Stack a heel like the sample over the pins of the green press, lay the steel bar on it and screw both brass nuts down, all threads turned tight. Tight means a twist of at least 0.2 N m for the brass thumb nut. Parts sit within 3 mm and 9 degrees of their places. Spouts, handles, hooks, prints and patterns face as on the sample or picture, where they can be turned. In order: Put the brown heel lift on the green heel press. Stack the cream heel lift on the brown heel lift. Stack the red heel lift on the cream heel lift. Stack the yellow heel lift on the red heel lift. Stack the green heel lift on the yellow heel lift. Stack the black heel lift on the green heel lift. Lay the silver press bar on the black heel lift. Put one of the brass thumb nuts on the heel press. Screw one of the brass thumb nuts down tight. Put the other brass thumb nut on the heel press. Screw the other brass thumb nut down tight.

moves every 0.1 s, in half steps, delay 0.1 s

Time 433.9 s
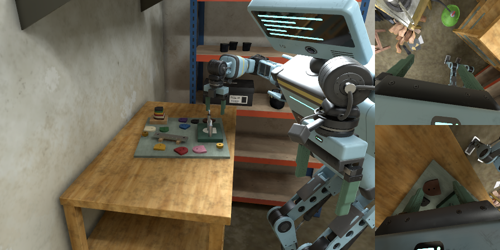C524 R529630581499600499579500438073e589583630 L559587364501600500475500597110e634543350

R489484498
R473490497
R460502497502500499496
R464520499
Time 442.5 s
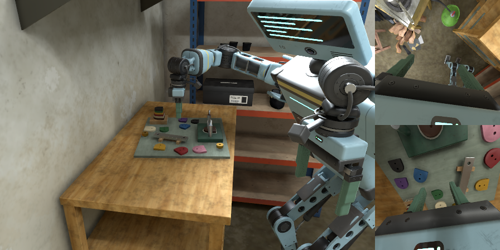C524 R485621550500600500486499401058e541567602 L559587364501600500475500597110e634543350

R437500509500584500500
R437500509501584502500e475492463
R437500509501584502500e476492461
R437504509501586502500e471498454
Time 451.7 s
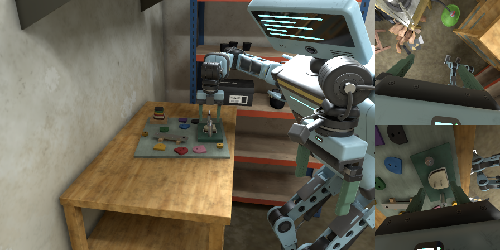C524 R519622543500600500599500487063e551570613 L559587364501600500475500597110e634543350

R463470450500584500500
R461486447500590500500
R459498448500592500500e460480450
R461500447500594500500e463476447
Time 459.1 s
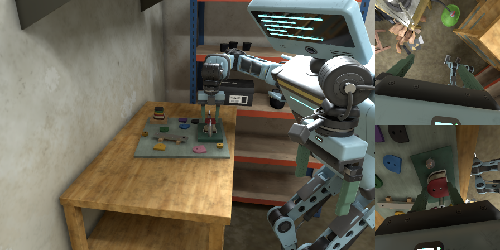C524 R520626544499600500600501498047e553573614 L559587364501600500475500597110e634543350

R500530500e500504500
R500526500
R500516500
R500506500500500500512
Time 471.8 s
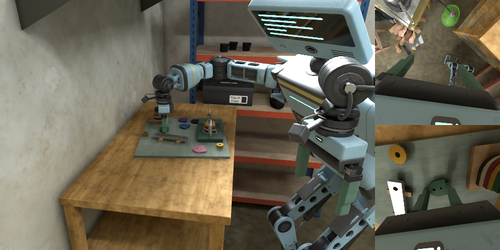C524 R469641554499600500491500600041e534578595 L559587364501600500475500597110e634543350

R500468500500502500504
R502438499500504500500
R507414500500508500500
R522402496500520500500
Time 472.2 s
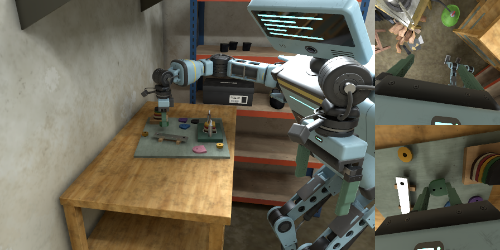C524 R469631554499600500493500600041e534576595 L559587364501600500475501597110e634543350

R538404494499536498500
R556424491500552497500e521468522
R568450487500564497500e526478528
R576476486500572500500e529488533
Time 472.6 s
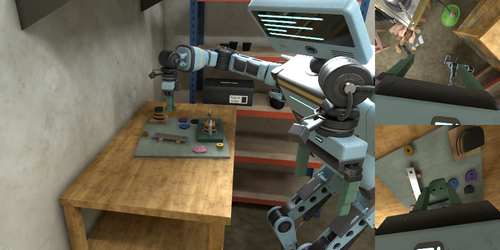C524 R478613552499600500523500597041e538569599 L559588364501600500475500597110e634543350

R578492484500574500500
R581500485499576498500
R581500485499576498500
R581500485499576498500
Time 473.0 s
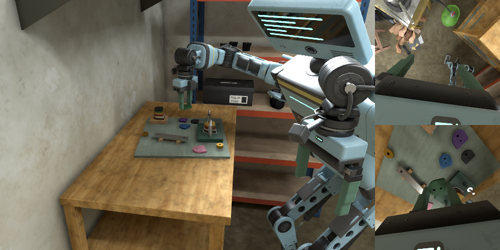C524 R495611549499600500571501571041e544568606 L559587364501600500475500597110e634543350

R578502484499576498500
R576504486499576498500e524494519
R574508485499572498500e522498519
R562512489500558500500e517500512
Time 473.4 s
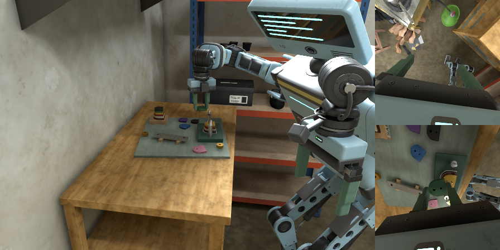C524 R512612546499600500597501523041e550568611 L559588364501600500475500597110e634543350

R544518492500542500500e512502509
R524520495499522498500e505506504
R506516498499508498500e501504502
Re500508503
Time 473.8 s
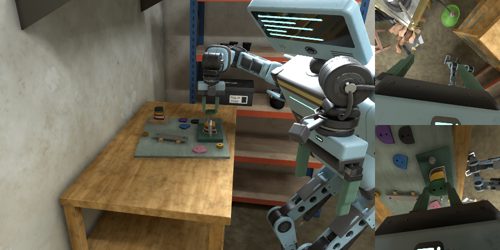C524 R520616544500600499600500497041e553568613 L559587364501600500475500597110e634543350

R500502500
hold
R500500500
hold
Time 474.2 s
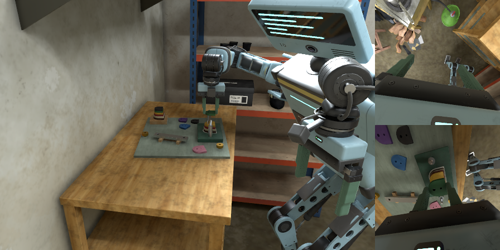C524 R520616544500600499600500497041e553570614 L559588364501600500475500597110e634542350

hold
R500514500
R500528500
R500536500
R500534500501500502500
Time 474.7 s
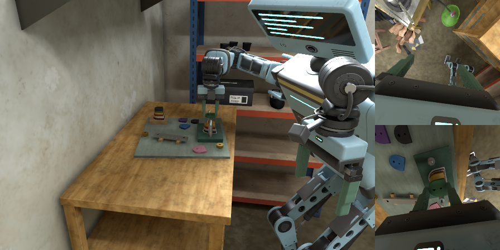C524 R520620544500600499600500497041e553571614 L559587364501600500475500597110e634542350

R500528500
R501518502
R500508500
hold
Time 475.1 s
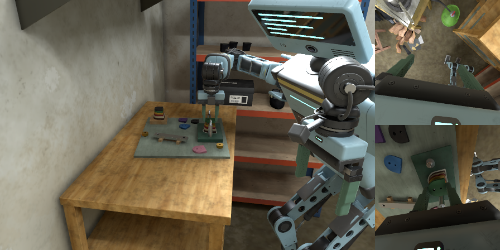C524 R520625544499600500600501497041e553572614 L559587364501600500475500597110e634542350

hold
R500500500
hold
R500506500
R500510500
R500512500
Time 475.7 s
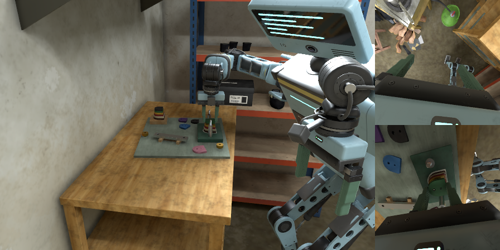C524 R520626544499600500600501497041e552573614 L559587364501600500475500597110e634542350

R500510500
hold
R500502500500500500513
hold
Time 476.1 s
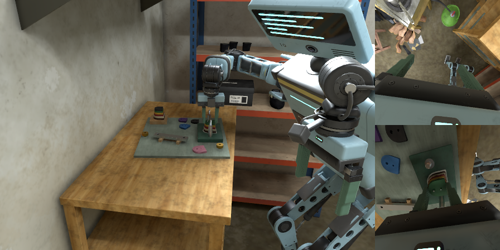C524 R520628544499600500600501497041e552573614 L559587364501600500475500597110e634542350

hold
hold
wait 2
R500486500
R498468504
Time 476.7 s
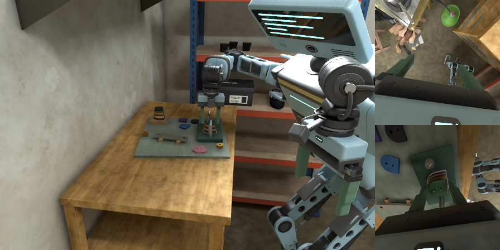C524 R520628544499600500600501497054e552573614 L559587364501600500475500597110e634542350

R490450520
R481442539500502500495
R468452568500504500500
R456472592502504499500
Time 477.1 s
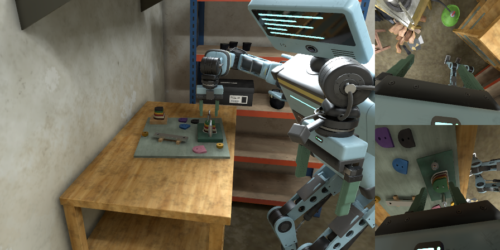C524 R518618548499600500600501496050e555572616 L559587364501600500475500597110e634542350

R450496604502504499500
R454518602500506500500
R462548586
R471570564
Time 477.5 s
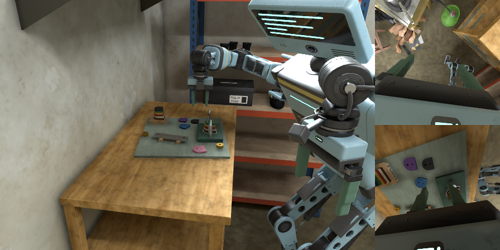C524 R509617569500600500600500493049e564575621 L559587364501600500475500597110e634542350

R482574536500502500500
R492564516
R498542504
R500524500501500502500
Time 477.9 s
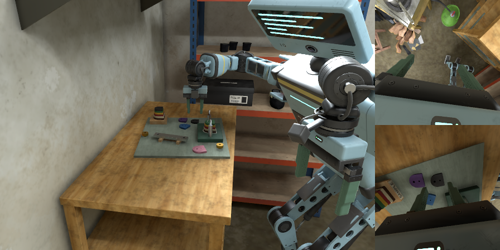C524 R505629578500600499600500491049e567578623 L559587364501600500475500597110e634542350

R500510500
hold
hold
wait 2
R500514500
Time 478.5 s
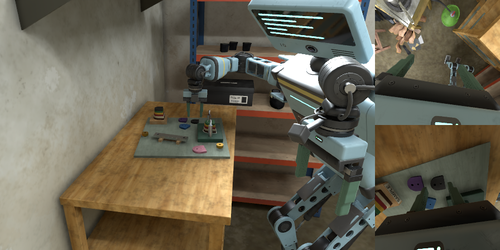C524 R504634579499600500600501491049e567578623 L559587364501600500475500597110e634542350

R500528500
R500534500
R500530500
R500518500
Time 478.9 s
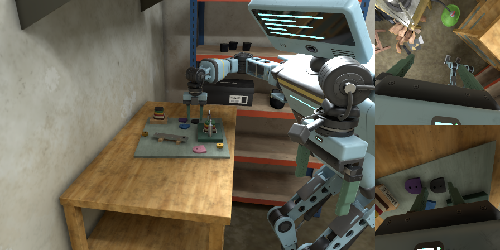C524 R504638578499600500600501491049e567579623 L559587364501600500475500597110e634542350

hold
hold
R500500500499500498482
hold
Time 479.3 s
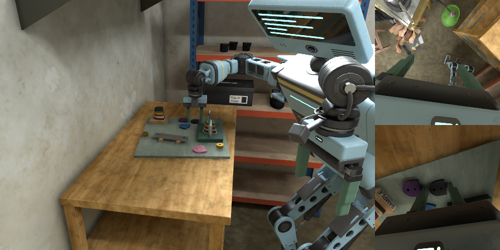C524 R504641578499600500600501491049e567579623 L559587364501600500475500597110e634542350

hold
hold
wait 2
R500486500500500500504
R500466500
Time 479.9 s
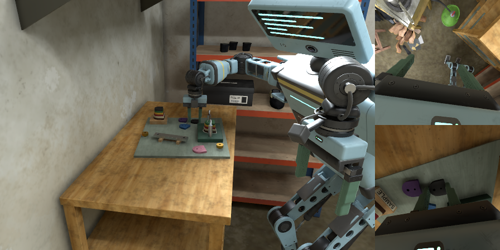C524 R504641578500600499600500491038e567579623 L559587364501600500475500597110e634542350

R502438496
R506414491
R511400474
R521400454502498499500
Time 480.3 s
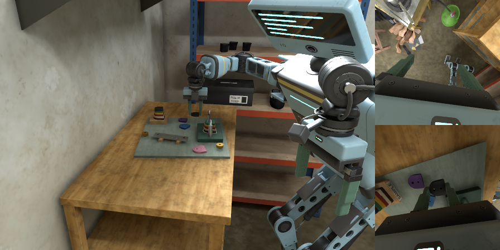C524 R505629578500600499600500491038e567578623 L559587364501600500475500597110e634542350

R532424429502496499500
R542454409500494500500e463478477 Le500500500
R546482398500494500500e458480474
R546498398500494500500e456482471
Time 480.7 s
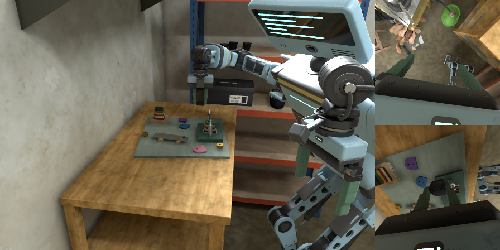C524 R511612563499600500600501494038e561574620 L559587364501600500475501597110e634542350

R540514416499494498500
R529520439
R516520468499498498500
R504516489
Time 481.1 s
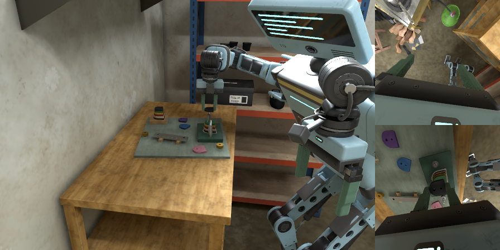C524 R519614545500600500600500497038e552571614 L559588364501600500475500597110e634543350

R500510500
hold
hold
R500500500
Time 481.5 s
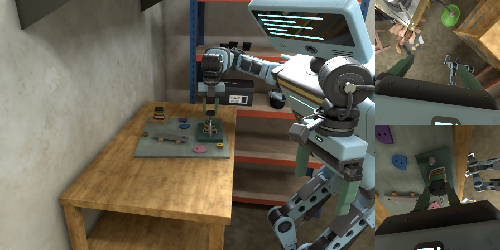C524 R520616544500600500600500498038e552572613 L559587364501600500475500597110e634543350

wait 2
R500516500
R500532500498500501500
R500536500
R500532500
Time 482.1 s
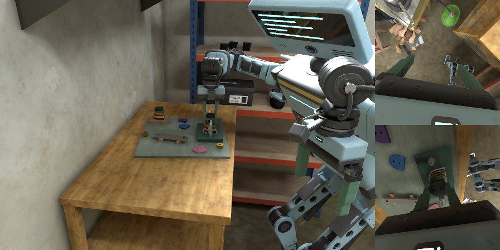C524 R520621544500600499600500498038e552573614 L559587364501600500475500597110e634543350

R502526499
R502520499
R500510500
hold
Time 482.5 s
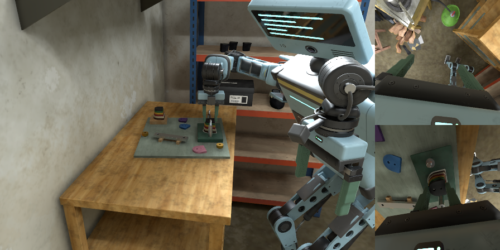C524 R520626544499600499600501498038e552575614 L559587364501600500475500597110e634543350

hold
R500502500500500500510
hold
R500500500
hold
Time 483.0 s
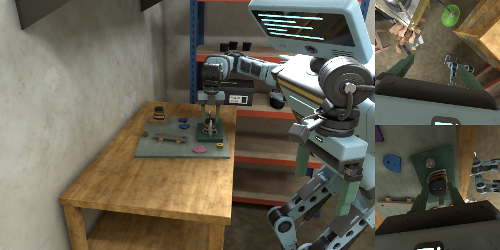C524 R520626544499600499600501498048e552575614 L559587364501600500475500597110e634543350

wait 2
R500488500
R497476500500502500500
R488476497500514500500
R476484491500530500500
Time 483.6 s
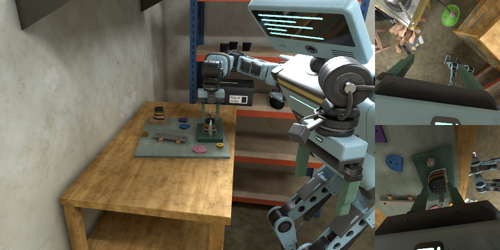C524 R520622544499600499600501496048e552575614 L559587364501600500475500597110e634543350

R458492484500552500500
R443496477500572500500e462490469
R434500475500582500500e459488461
R430500472500586500500e457490459
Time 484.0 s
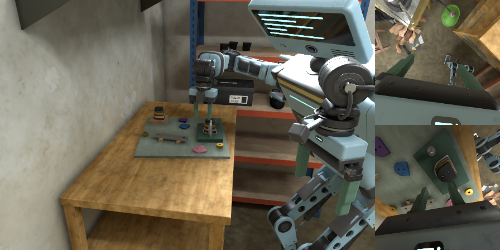C524 R512621541499600499592500462048e547573609 L559587364501600500475501597110e634542350

R431500474500588500500e461494457
R431500474500588500500e462492456
R431500474501588502500e464492455
R431502474501588502500e464494452
